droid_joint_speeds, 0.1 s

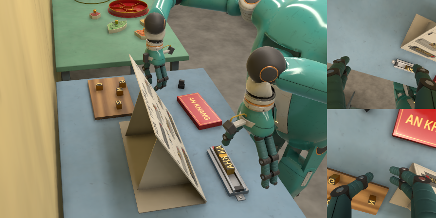R joints 63 76 -54 114 87 -88 -46, 403 -297 90, -1 0 -100, -14 99 0, 33, tips 0 -26 145, 12 25 146, -12 25 146. L joints 89 68 -58 80 -85 105 -57, 516 323 255, 0 0 -100, 0 -100 0, 126, tips 0 75 145, 12 -74 147, -12 -74 147. Torso joints 485. Base. Camera 1024 789 836, -43 -70 -57, -86 50 3

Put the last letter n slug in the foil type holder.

[0.12, -0.29, -0.06, -0.79, -0.10, -0.06, -0.01, 0.74, 0.000, 0.000, 0.000, 0.000, 0.000, 0.000, 0.000, 0.000, 0.000, 0.00, 0.00, 0.00, -0.01, 0.00, 0.00, -0.01, 0.00, 0.000, 0.000, 0.000, 0.000, 0.000, 0.000, 0.000, 0.000, 0.000, 0.000, 0.000, 0.000, 0.00]
